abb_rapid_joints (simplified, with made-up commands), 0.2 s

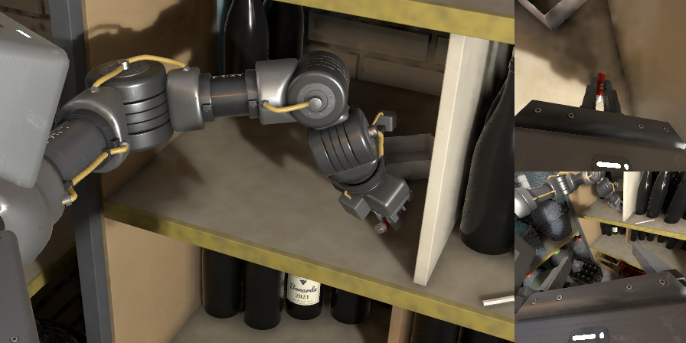R joints 69 47 -41 128 -54 15 -89, 448 -83 240, 8 93 -35, 100 -7 3, 110. L joints 82 56 -75 84 -71 -31 -49, 662 505 37, 54 22 -81, 37 -93 0, 13. Torso joints 787. Camera 117 -385 745, 30 79 -53, 94 -34 2
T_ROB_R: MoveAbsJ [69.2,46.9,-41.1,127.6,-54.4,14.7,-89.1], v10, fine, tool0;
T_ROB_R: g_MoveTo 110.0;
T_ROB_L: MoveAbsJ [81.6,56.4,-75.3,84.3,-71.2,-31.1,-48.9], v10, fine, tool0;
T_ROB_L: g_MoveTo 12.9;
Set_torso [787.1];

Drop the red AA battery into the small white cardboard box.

T_ROB_R: MoveAbsJ [69.2,46.8,-41.2,127.4,-54.4,14.7,-89.2], v10, fine, tool0;
T_ROB_L: MoveAbsJ [83.6,57.3,-74.6,80.3,-68.2,-31.6,-54.4], v300, fine, tool0;
T_ROB_L: g_MoveTo 0.0;
